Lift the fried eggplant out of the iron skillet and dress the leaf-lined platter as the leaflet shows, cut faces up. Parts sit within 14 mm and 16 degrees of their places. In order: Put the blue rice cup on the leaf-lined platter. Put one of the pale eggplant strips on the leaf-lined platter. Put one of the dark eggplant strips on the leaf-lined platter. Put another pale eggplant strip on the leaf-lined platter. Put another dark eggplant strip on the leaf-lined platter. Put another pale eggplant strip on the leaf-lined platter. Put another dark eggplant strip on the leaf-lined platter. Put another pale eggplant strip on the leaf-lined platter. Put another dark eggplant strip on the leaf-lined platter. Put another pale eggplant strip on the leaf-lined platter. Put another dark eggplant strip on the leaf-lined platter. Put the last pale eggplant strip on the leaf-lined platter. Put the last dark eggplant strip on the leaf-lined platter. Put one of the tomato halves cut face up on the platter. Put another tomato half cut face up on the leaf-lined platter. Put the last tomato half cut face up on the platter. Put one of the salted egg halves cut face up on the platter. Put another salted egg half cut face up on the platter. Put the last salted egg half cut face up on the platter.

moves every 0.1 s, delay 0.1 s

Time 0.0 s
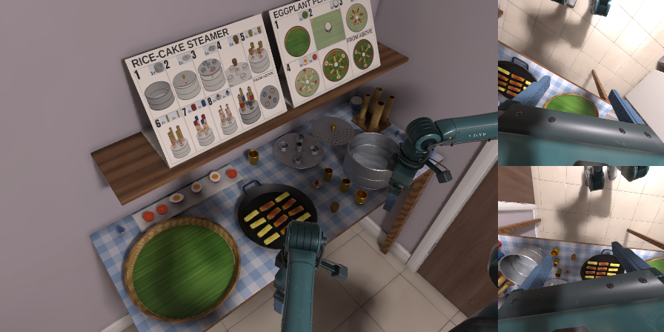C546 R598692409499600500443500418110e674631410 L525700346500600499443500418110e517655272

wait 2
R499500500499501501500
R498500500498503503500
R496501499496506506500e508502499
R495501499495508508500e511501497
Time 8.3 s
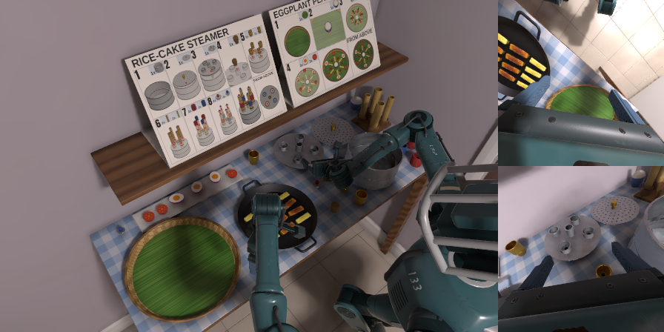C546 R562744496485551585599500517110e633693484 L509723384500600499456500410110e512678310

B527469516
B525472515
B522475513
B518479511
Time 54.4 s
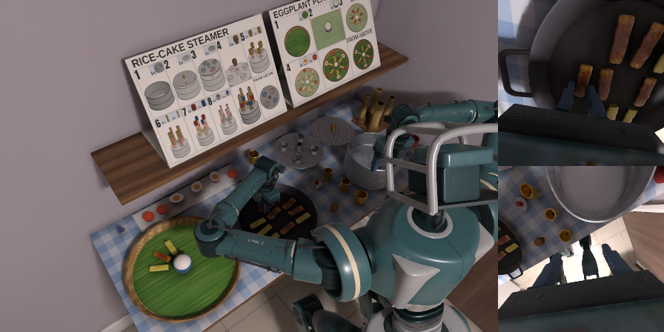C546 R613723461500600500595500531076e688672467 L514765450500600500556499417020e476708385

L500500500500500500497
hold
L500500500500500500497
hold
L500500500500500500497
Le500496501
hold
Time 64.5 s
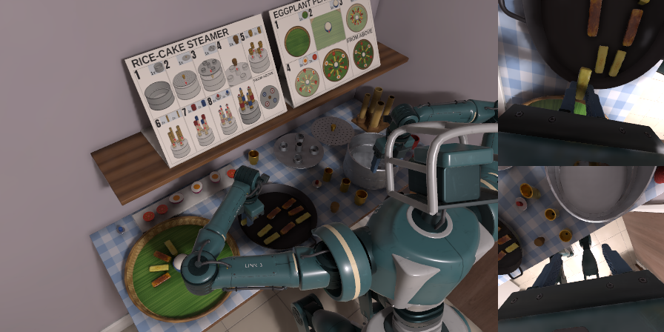C546 R613723461500600500595500531076e688672467 L493748421500600501563500422018e472699351

L460500464499490500500
L460501464499489500500
L459500464500489500500
L459500464500490500500
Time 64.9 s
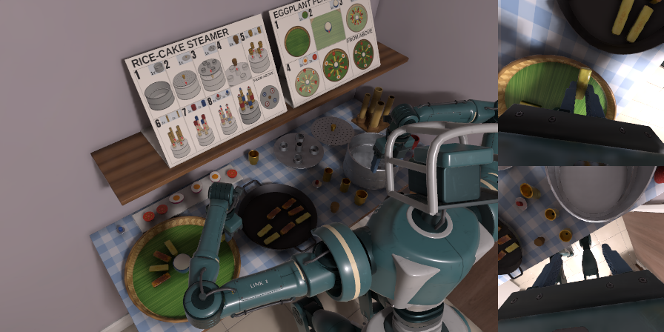C546 R613723461500600500595500531076e688672467 L478749407500600500573500432018e477696332

L459500464500489500500e513499470
L459500464500489501500
L460500464500489501500
L460501465499489500500
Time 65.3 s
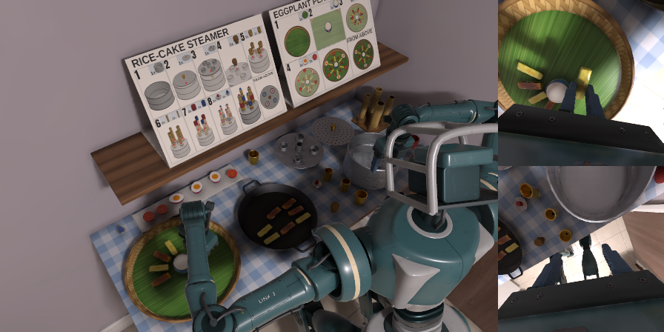C546 R613723461500600500595500531076e688672467 L458749390500600500584500446018e483696320

L460502465499490500500
L462505466500490501500
L469512471500492501500e504501494
L477519479499495501500
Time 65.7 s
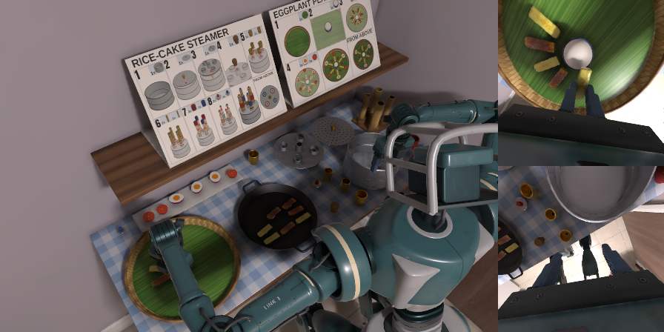C546 R613723461500600500595500531076e688672467 L443752377500600500591500458018e486695315

L486523488
L494522494
L498514498
hold
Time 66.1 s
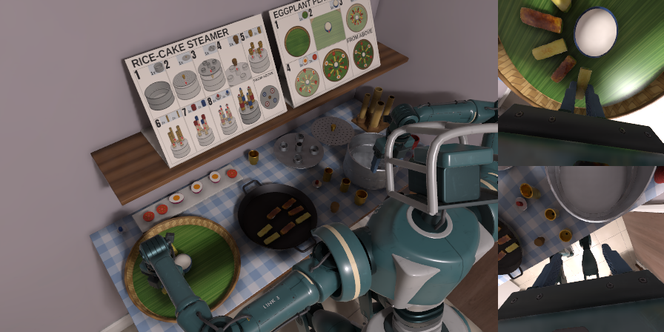C546 R613723461500600500595500531076e688672467 L440760375500600499591500459018e486695316

L500500501
hold
L500501500
L500505499
L501509499
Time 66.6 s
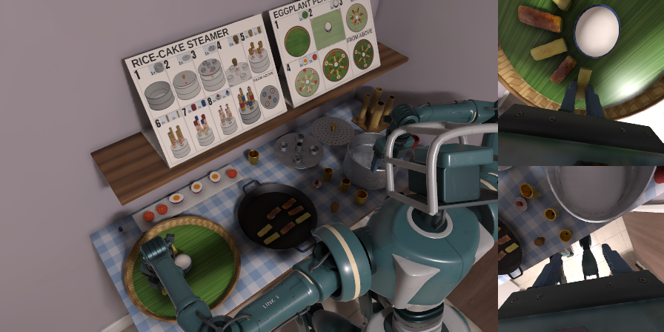C546 R613723461500600500595500531076e688672467 L440761375500600500591500458018e486695316

L501511499
L501511500
L500508500
L500504500500500500508
